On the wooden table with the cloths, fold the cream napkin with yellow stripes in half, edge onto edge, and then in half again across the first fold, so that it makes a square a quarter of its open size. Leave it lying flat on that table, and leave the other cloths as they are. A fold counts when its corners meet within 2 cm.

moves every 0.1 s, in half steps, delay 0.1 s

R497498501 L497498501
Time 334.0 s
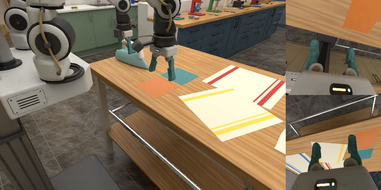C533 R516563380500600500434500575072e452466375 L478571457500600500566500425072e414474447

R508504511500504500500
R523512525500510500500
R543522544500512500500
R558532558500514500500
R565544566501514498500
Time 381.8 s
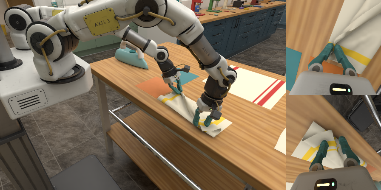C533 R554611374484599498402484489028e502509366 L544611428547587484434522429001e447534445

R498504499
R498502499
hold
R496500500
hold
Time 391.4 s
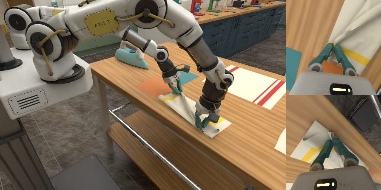C533 R554614374487599498401487488001e502510366 L544611428547587484434522429001e447535445

hold
hold
hold
hold
hold
hold
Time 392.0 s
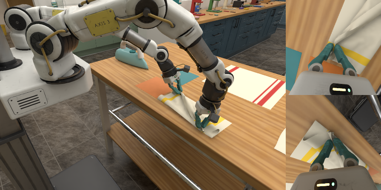C533 R554614374487599498401487488001e502510366 L544611428547587484434522429001e447535445

hold
hold
hold
hold
hold
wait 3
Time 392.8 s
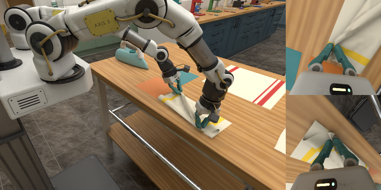C533 R554614374487599498401487489001e502510366 L544611428547587484434522429001e447535445

hold
hold
hold
hold
hold
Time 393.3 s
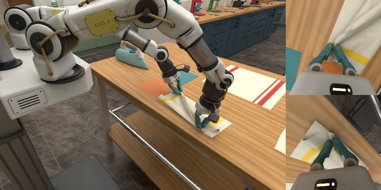C533 R554614374487599498401487488001e502510366 L544611428547587484434522429001e447535445

hold
hold
hold
R498488499501490498500 L492486498502502505500
R499476497502480496500 L487470494502502510500
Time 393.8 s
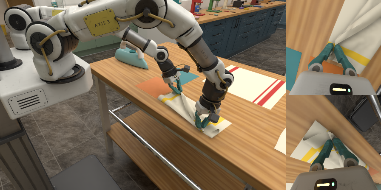C533 R554614374487599498402487488001e502510366 L544611428547587484434522429001e447535445

R500460496503476495500 L481454488500502513500
R499448493503476495500 L473446482500502513500
R500436487503476495500 L464436473502504514500
R500428482502474496500 L456428467502504514500
R500426478502474496500 L451428460502504514500
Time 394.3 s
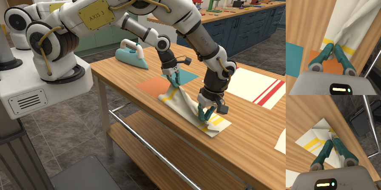C533 R555602372492600498406492467001e499502363 L538598424536592484430515431001e447524444

R497430474502476496500 L447432458502502514500
R496434471503476495500 L444438455501502516500
R493438470502476496500 L442444451499502515500
R490444466502476496500 L437452447500504513500
R487450462502476496500 L435460446502504514500
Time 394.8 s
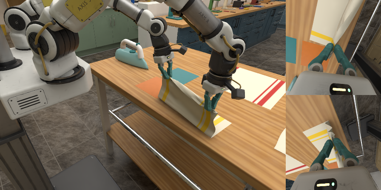C533 R555585365496600499415496447001e491491359 L525583413525596484427507432001e442506441

R487460467503476495500 L440472450501504516500
R487472473503478495500 L452482461500502513500
R492486485502486496500 L471492477500502509500
R496494496
hold
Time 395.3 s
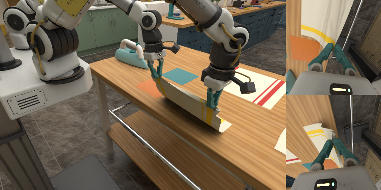C533 R553578358500600500425500434001e484486355 L514577403515598485425501434001e438498438

hold
hold
hold
hold
hold
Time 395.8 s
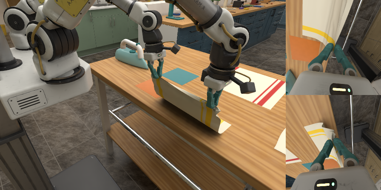C533 R553578359500600500425500434001e484486355 L514578403514598485425500434001e438498438

hold
hold
hold
hold
hold
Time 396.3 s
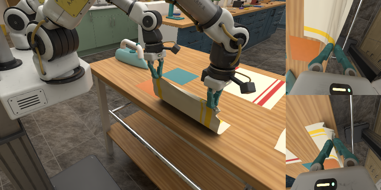C533 R553578359500600500425500434001e484486355 L514578403514598485425500434001e438498438

R511502514499500497500 L510504516500500496500
R527510531500500496500 L526512533500500491500
R542526545501500494500 L541528547501500489500
R549540549501502494500 L549540554500500487500
R550550547500502491500 L550550552500500487500
